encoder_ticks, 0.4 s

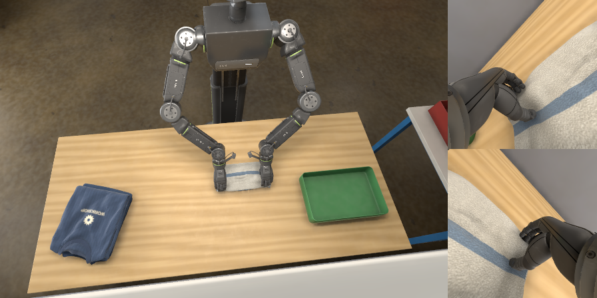R joints 46 25 -92 73 10 -49 85, 534 -104 22, 3 0 -100, 100 0 3, 47, tips 12 9 104, 18 70 105, 3 68 105, -10 66 102, -23 72 92. L joints 54 24 -104 73 13 -47 93, 535 105 22, 2 0 -100, -100 0 -2, 47, tips 13 -8 104, 17 -69 105, 4 -67 105, -11 -67 102, -23 -66 92. Torso joints 892. Base. Camera 967 -158 1320, -44 6 -90, 10 99 1
2577,2333,1004,2882,2157,1494,3018,47,12,9,104,18,70,105,3,68,105,-10,66,102,-23,72,92,2659,2323,868,2876,2202,1515,3110,47,13,-8,104,17,-69,105,4,-67,105,-11,-67,102,-23,-66,92,892,0,0,2048

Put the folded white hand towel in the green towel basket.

2578,2339,990,2896,2150,1487,3035,33,12,16,104,18,62,106,4,60,105,-10,58,102,-23,75,91,2654,2329,869,2891,2192,1507,3117,33,13,-15,104,17,-61,105,4,-59,105,-11,-59,102,-23,-59,92,891,0,0,2048
